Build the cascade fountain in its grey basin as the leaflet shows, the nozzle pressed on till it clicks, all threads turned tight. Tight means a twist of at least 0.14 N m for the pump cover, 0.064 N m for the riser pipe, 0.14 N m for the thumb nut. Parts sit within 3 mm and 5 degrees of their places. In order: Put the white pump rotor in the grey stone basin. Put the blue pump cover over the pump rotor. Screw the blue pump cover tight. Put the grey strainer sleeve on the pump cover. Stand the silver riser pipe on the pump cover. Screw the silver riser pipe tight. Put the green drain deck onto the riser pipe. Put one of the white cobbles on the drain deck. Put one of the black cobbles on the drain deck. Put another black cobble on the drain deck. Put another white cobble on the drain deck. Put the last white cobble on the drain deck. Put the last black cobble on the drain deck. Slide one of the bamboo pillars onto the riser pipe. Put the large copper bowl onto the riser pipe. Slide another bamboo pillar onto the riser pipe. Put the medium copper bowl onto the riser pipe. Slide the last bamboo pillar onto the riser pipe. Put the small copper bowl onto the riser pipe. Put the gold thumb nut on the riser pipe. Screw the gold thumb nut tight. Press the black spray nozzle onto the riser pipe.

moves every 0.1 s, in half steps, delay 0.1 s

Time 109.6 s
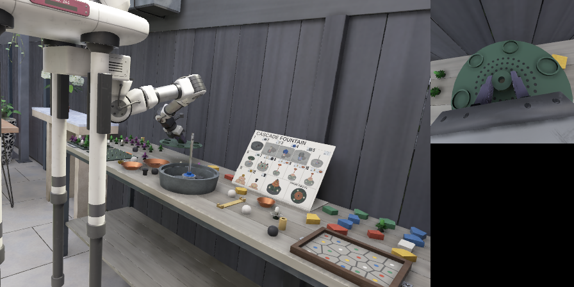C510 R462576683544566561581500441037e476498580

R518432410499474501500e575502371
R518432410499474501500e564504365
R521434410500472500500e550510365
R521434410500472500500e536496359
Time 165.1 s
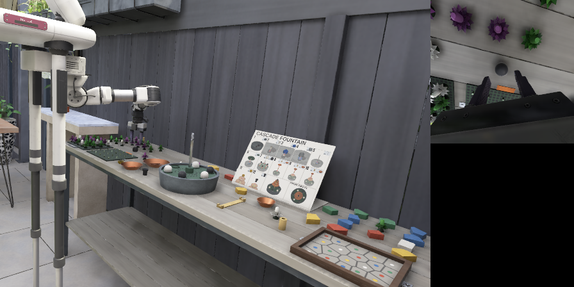C510 R383597733500600499596500472052e419515652

R499506501
hold
R500500500
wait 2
R501512499
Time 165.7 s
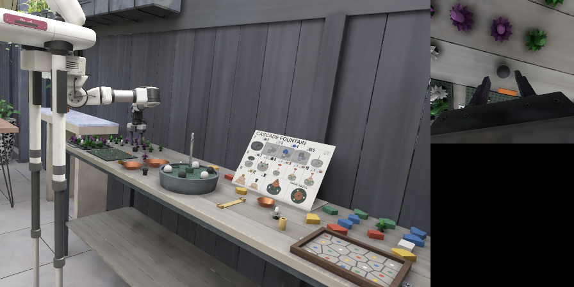C510 R383599733500600500596500473052e419516653

R503524494
R503532494
R503532497
R500532500
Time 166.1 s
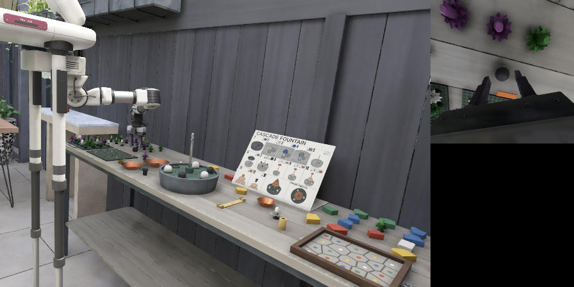C510 R383603733500600500596500473052e419518653

R500528500
R500516500
hold
hold
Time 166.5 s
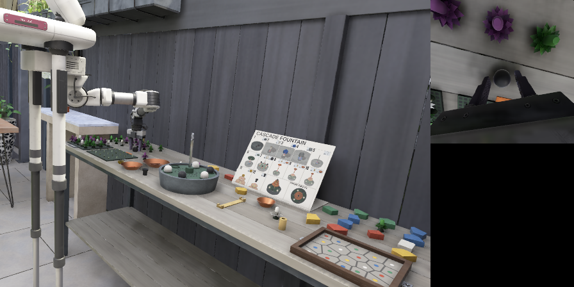C510 R383608733500600500596500473052e419521654

R500500500500500500460
R500500500500500500460
R500500500500500500460
hold
R500500500500500500460
R500500500500500500490
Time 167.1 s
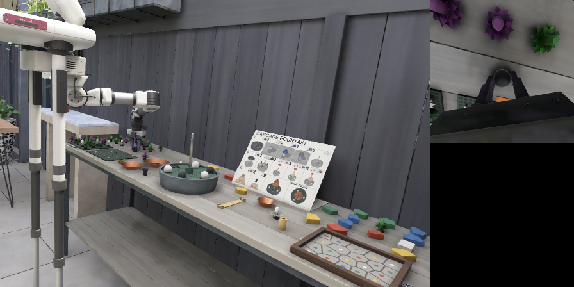C510 R383608733500600500596500473035e419521654

R500500500500500500490
R500500500500500500490
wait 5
R501476499
R504450493
R514428477500494500500
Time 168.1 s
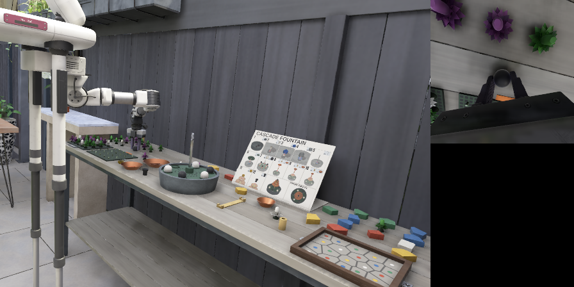C510 R383607732500600500596500473034e419520654

R526424458499490501500
R541440434499486501500
R551464415499486501500
R556480406500486500500
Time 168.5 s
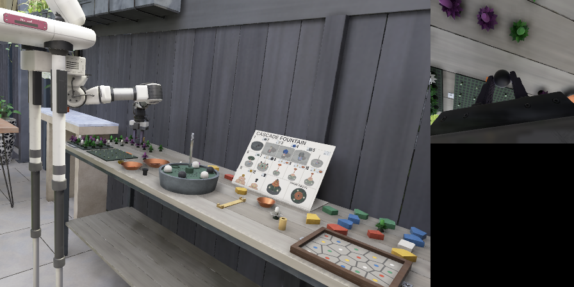C510 R389592724500600500598500479034e423511643

R557488404500486500500
R559492403500484500500e515492390
R559494403497484500500e509496390
R557494404497486500500e501492395
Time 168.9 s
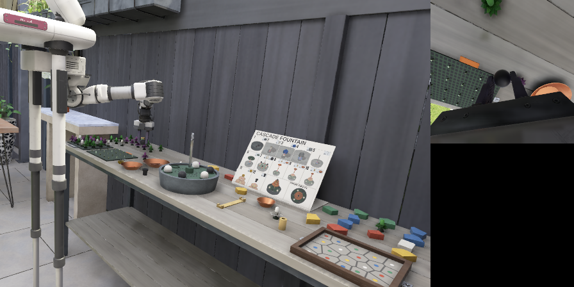C510 R402589702500600500600500491034e427508620

R557494404500486500500
R559494403500486500500
R559492403500486500500
R559492406499486499500
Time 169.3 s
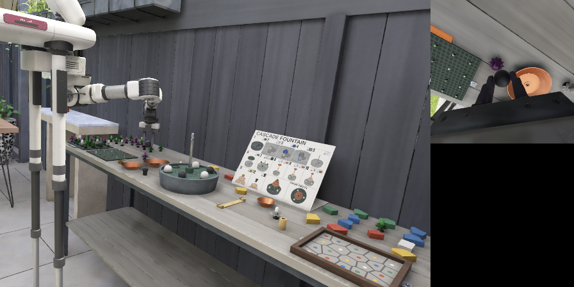C510 R414588682500600500600500501034e426506597

R559494406499484499500
R557494404500484500500
R559492403500486500500
R559492403500486500500
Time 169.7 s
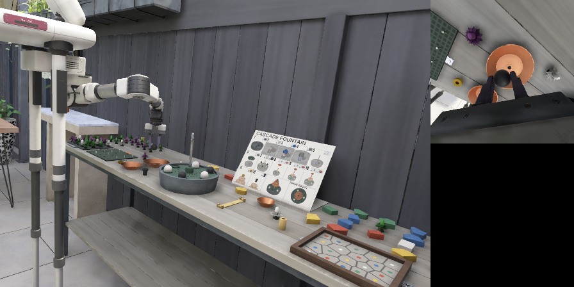C510 R427586661500600500599500512034e419504576

R560492404499486499500
R559494406499486499500
R559494406500486500500
R559494403500484500500
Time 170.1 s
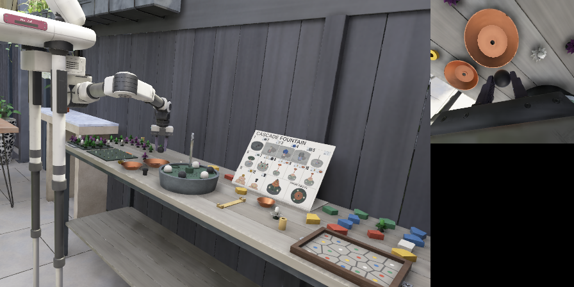C510 R439585641500600500597500522034e410503560

R559492403500484500500
R559492403499486499500
R559494406499486499500
R556498408499486499500
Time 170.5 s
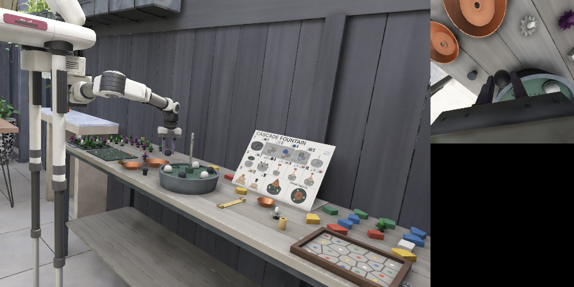C510 R451583621500600500594500533034e401504549

R551504415500486500500
R539514437500490500500
R524522462499494499500
R511518483
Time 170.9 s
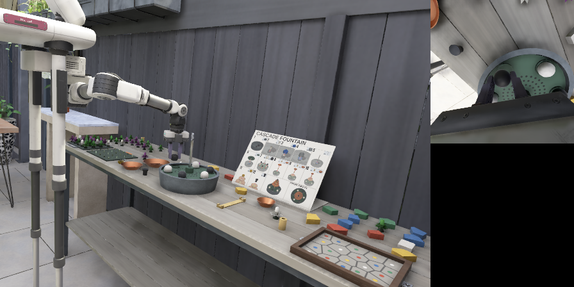C510 R460584606500600500592500540034e396506544

hold
hold
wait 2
R501512507
R504526510
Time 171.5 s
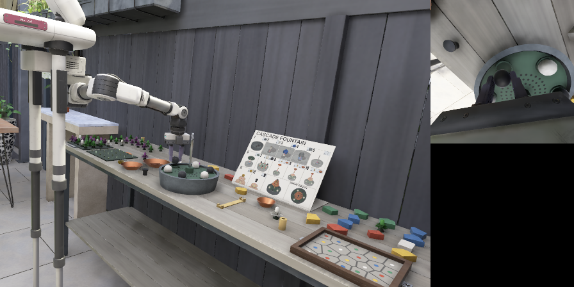C510 R461587604500600500591500541034e396508544

R504530510
R503524506
R501514501
R500506500
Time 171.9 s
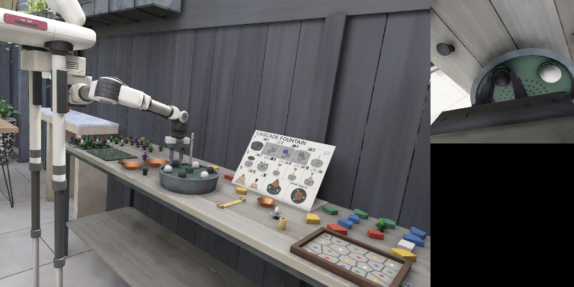C510 R462592606500600499591500541034e398510545

hold
hold
R500502500501500501510
hold
hold
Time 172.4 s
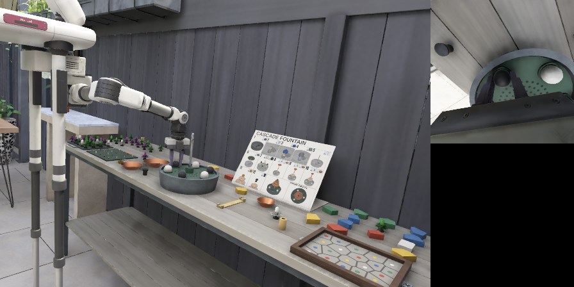C510 R462593606500600500591500541034e398511545

hold
hold
hold
hold
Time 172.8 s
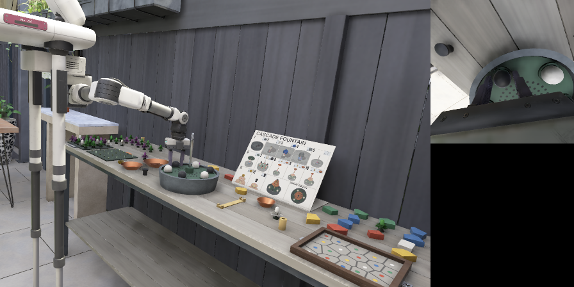C510 R462593606500600500591500541044e398511545

hold
R499476504
R494454514500502500500
R483454545504506501500
R470470578507510504500
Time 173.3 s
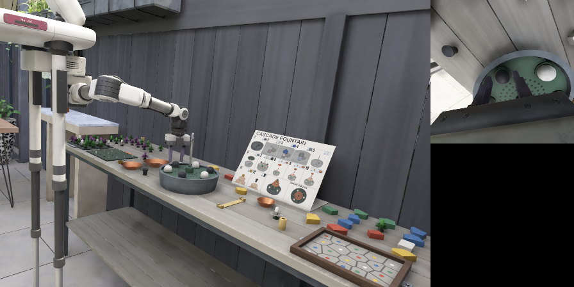C510 R461587608500600500592500540044e398509546

R461488597510514504500
R457498604511516506500
R455502606511516506500
R458502606513514504500e534518534
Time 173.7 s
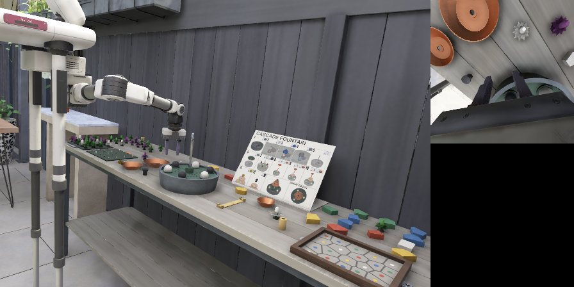C510 R454585625498600507595500532044e403507550

R458504606511514503500e532518533
R458504606511514503500
R460502607513514501500
R458502606513516501500
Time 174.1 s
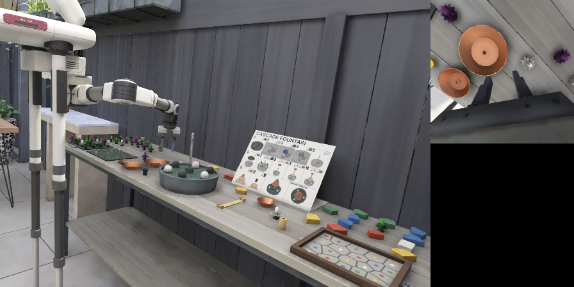C510 R446585648496599515598500522044e410510558

R458502606513516501500
R458502606513514501500
R458502606513514501500
R457502604513514501500
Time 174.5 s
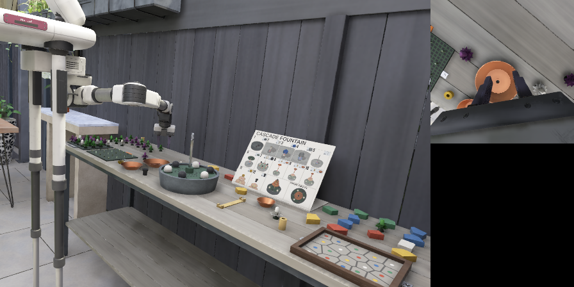C510 R436586673498597525600500510044e417512569

R457504604513516501500
R458504606513516501500
R458502606511514500500
R458502606513514499500
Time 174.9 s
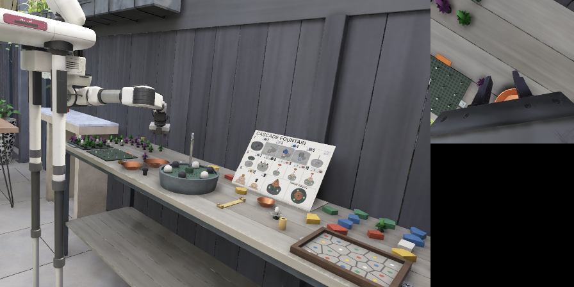C510 R427587695500594533600501498044e424514584

R458502606513516499500
R458502606513516499500
R458502606513514499500
R457502604513514499500
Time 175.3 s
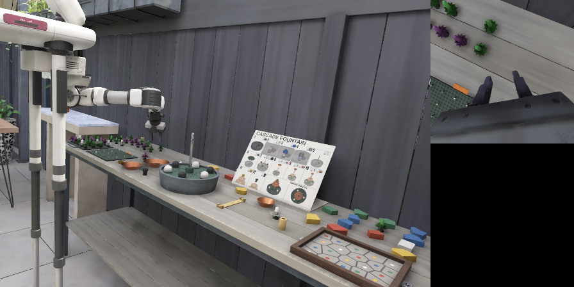C510 R418587717505591541599500488044e428516602

R460502604513516499500
R460502604511516497500
R458504606511514497500
R458502606513514496500
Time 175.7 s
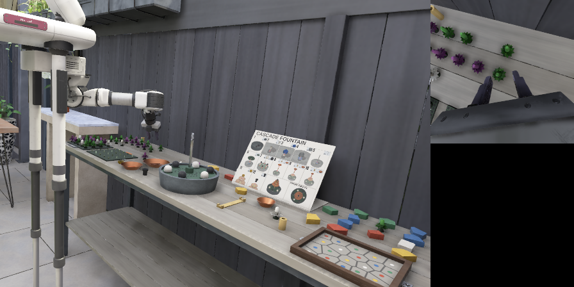C510 R409588739511587547597500477044e428520623

R458502606513516496500
R457502604513516496500
R458502606513514496500
R460502604511514494500
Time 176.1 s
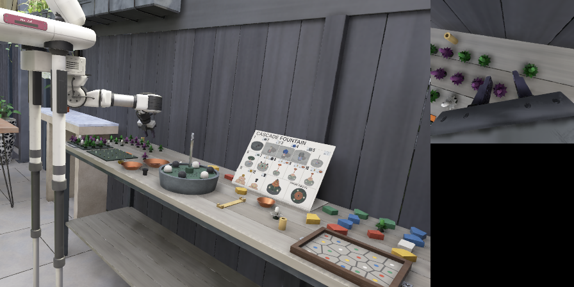C510 R400588761519583553594500466044e423524644

R460502604511516494500
R460502604511516494500
R460502607511514494500
R461500606511514494500
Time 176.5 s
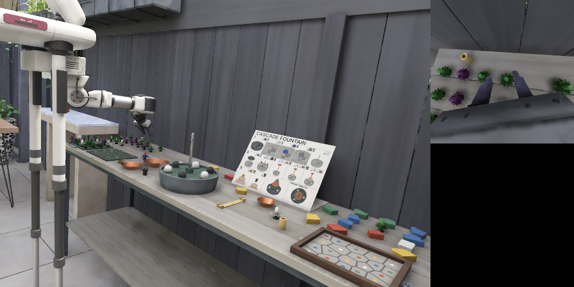C510 R391589783527578557590500456044e412529665

R461502606511516494500
R460502604511516494500
R461506603510514493500
R464512595510512493500
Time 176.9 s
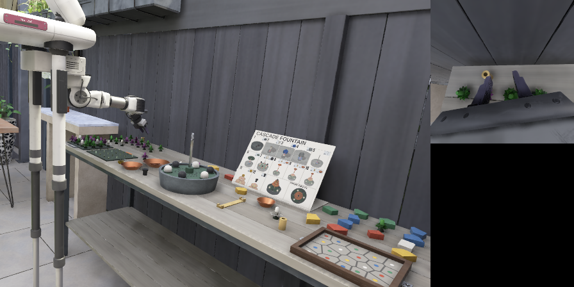C510 R383590806536572559585501447044e393532684

R476522566507510496500
R487526538504506496500
R498520516
hold
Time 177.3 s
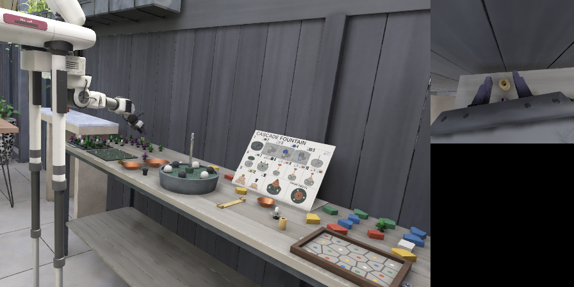C510 R378594817542569559581500442044e371536695

hold
hold
hold
R501514501
R501528501
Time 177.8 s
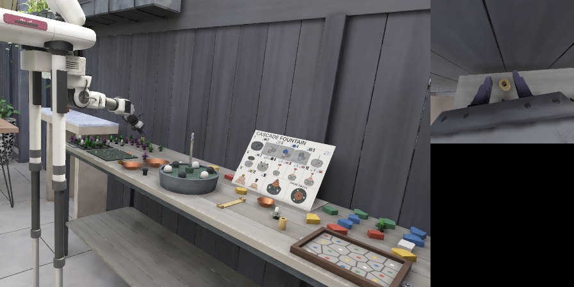C510 R378595818542568559581500442044e370537696

R500538500
R500538500
R499534501
R500530500
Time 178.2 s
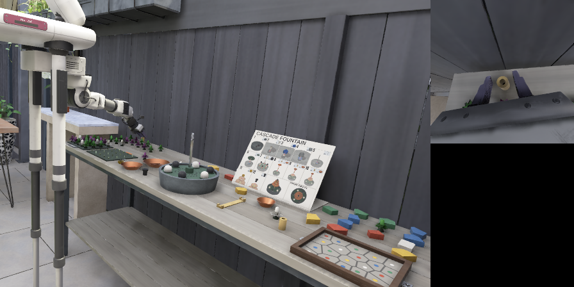C510 R378601818542568559581500442044e367541696

R500518500
hold
R500500500
R500500500500500500460
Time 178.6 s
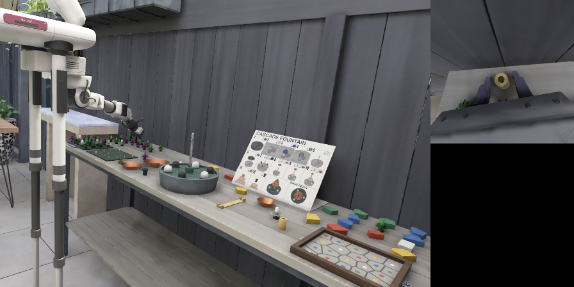C510 R378606818542568559581500442044e365543696

R500500500500500500460
R500500500500500500460
hold
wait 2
R500500500500500500460
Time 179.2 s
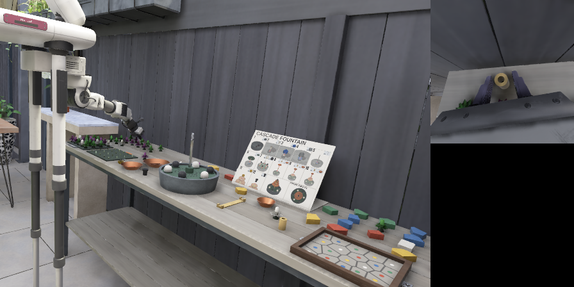C510 R378606818542568559581500442034e365543696

R500500500500500500473
hold
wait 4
R500480500
R500458500
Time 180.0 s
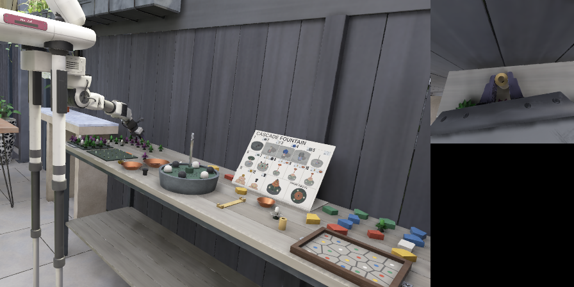C510 R378605818542568559581500442023e365543696

R501432499
R500418497
R500404500
R500402500
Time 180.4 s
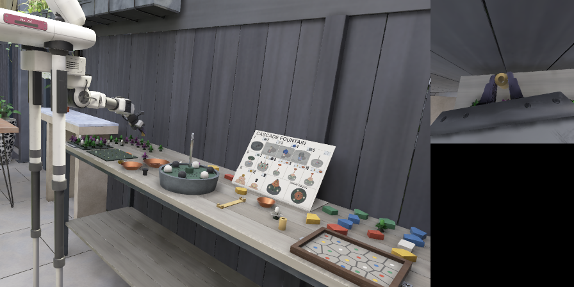C510 R378591818542568560581500442023e370536695

R500406500
R500416500
R500432500
R500452500
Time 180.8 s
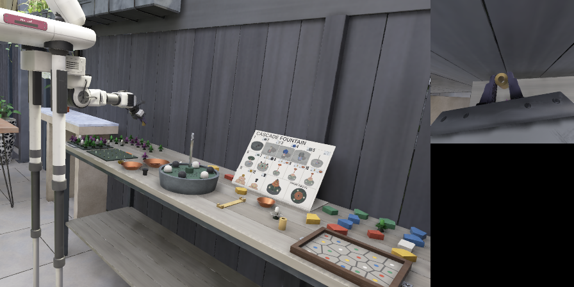C510 R378572818542568559581500442023e374527695

R501476501
hold
hold
hold
hold
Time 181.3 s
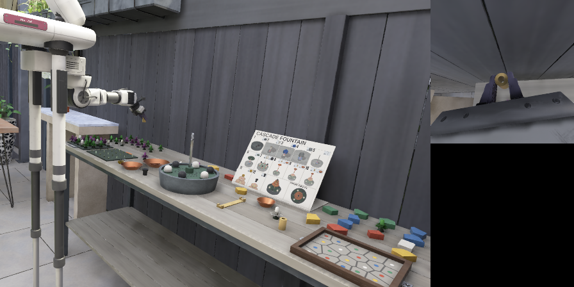C510 R378567818542568559581500442023e374524695

hold
B500499500
B500496500
B500494500
B499491500
B499489500
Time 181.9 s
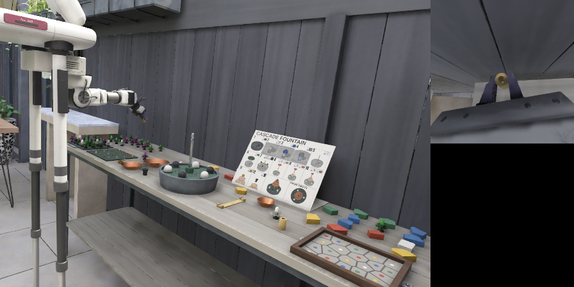C510 R379567817542568559581500442023e375524694

B499487500
R500498500 B499484500
B499482500
B499479500
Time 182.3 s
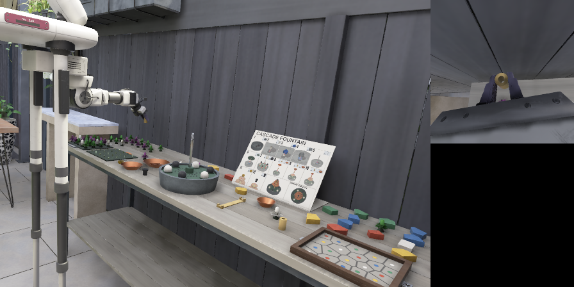C510 R382567813542568559581500442023e379524690

B499477500
B498475500
B498473500
B498471500
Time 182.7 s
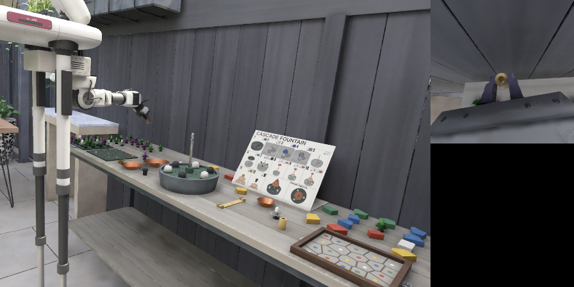C510 R389567806542568559581500442023e385524683

B498469500
B498468500
B498466501
B498464501
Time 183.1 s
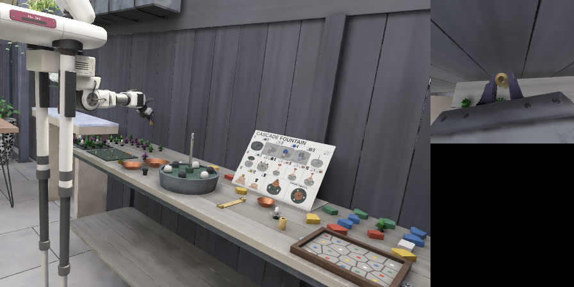C510 R397567797542568559581500442023e393524673

B498462500
B498460500
B497459500
B497458500
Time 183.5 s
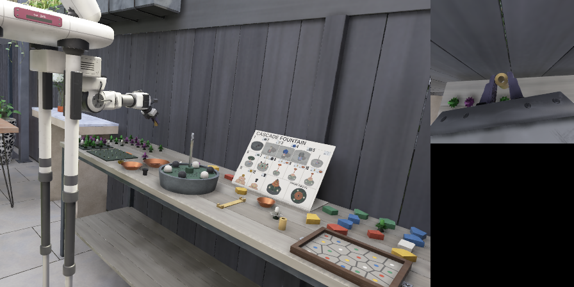C510 R407567785542568559581500442023e404524662

B497457500
B498455500
B498454500
B497454500
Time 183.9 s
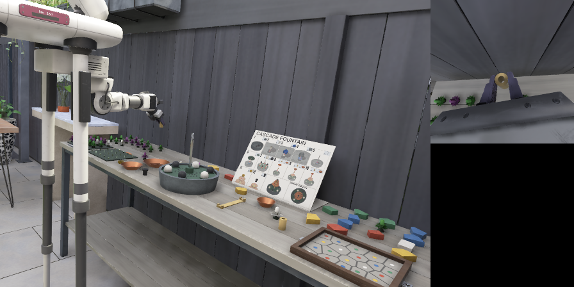C510 R419567772542568559582500442023e416524648

B497454501
B497453501
B497452500
B497452500
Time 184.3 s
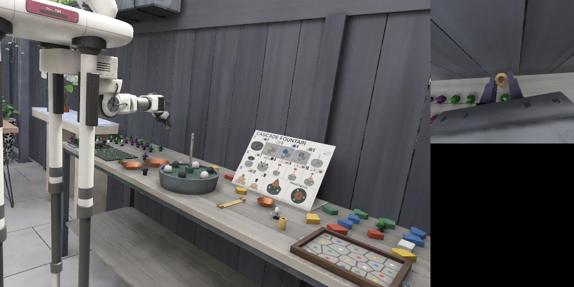C510 R432567757542568560582500442023e429524634

B497452500
B497452500
B497452500
B497452500
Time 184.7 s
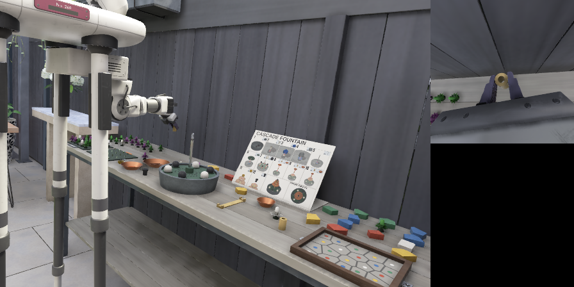C510 R446567742542568560582500442023e442524619

B497453500
B497453500
B497454501
B498455501
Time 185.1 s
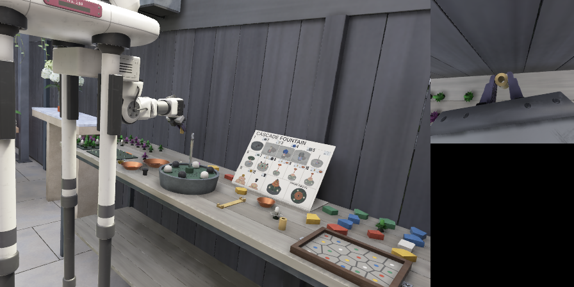C510 R457567729542568560582500442023e456524604

B498456500
B497457500
B497458500
B497459500
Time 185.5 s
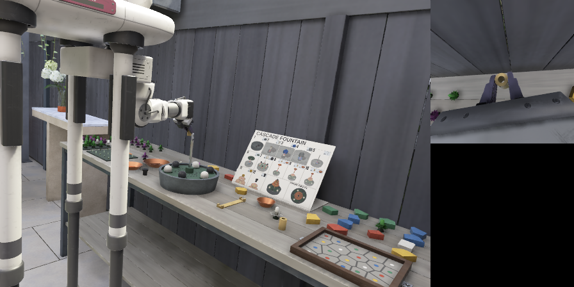C510 R471567714542568560582500442023e468524590

B498460500
B498461500
B498463500
B498465500
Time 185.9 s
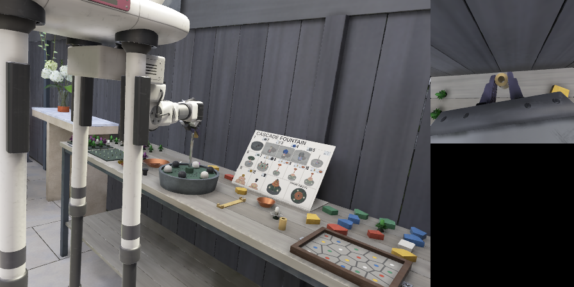C510 R483567701542568560582500442023e479524578

B498467501
B498469501
B498471500
B498473500
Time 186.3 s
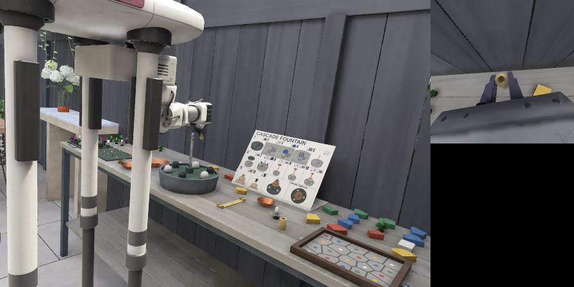C510 R491567692542568560582500442023e489524568

B498475500
B499477500
B499480500
B499482500
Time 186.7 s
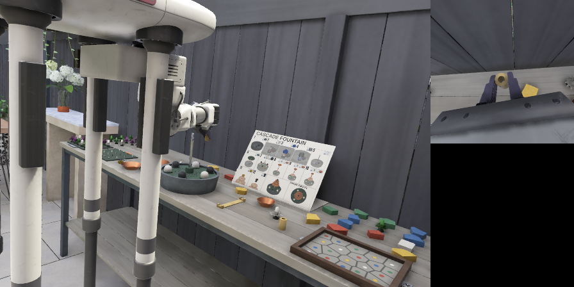C510 R498567683542568560582500442023e496524560

B499484500
B499486500
B499489500
B500491500
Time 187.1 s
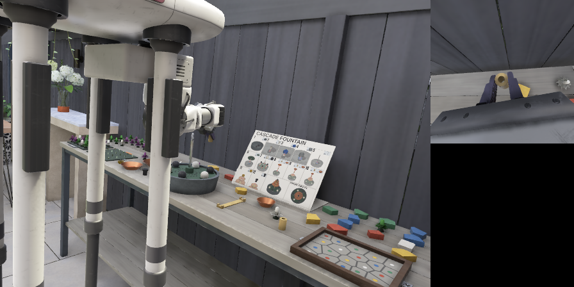C510 R503567678542568560582500442023e500524555

B500494500
B500496500
hold
hold
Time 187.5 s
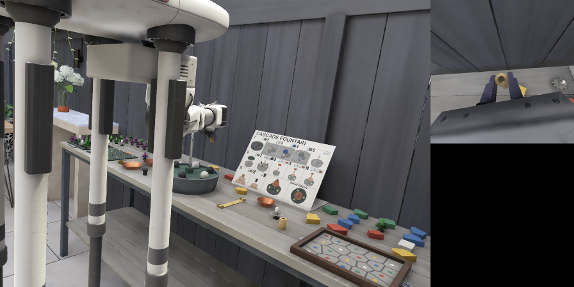C510 R505567676542568560582500442023e502524552

hold
hold
hold
R493490479500490500500
R485482456500480500500
